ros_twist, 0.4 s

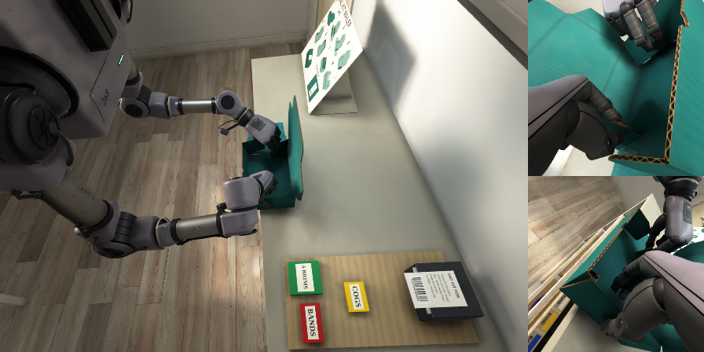R 365 -96 840, 34 -9 -94, 1 100 -9, 36, tips 14 22 124, 23 73 125, 5 73 125, -11 40 66, -27 37 59. L 407 90 840, 45 -3 -89, -57 76 -32, 0, tips 12 -39 122, 20 -48 123, 5 -45 63, -12 -43 56, -28 -40 51. Base. Camera 389 -488 1559, -3 55 -83, 100 -6 -8

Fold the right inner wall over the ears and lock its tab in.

right_twist: {linear: {x: 0.000, y: 0.000, z: 0.000}, angular: {x: 0.00, y: 0.00, z: 0.00}}
right_gripper: {position: 0.021}
right_thumb: {thumb_x: -0.001, thumb_y: -0.002, thumb_z: 0.000}
right_index: {index_x: 0.000, index_y: 0.000, index_z: 0.000}
right_middle: {middle_x: 0.000, middle_y: 0.000, middle_z: 0.000}
right_ring: {ring_x: 0.000, ring_y: 0.000, ring_z: 0.000}
right_little: {little_x: 0.000, little_y: 0.000, little_z: 0.000}
left_twist: {linear: {x: 0.000, y: 0.001, z: 0.007}, angular: {x: 0.01, y: 0.01, z: -0.01}}
left_gripper: {position: 0.000}
left_thumb: {thumb_x: -0.021, thumb_y: 0.043, thumb_z: 0.028}
left_index: {index_x: 0.002, index_y: -0.038, index_z: 0.030}
left_middle: {middle_x: 0.000, middle_y: 0.000, middle_z: 0.000}
left_ring: {ring_x: 0.000, ring_y: 0.000, ring_z: 0.000}
left_little: {little_x: 0.000, little_y: 0.000, little_z: 0.000}
cmd_vel: {linear: {x: 0.000, y: 0.000}, angular: {z: 0.000}}
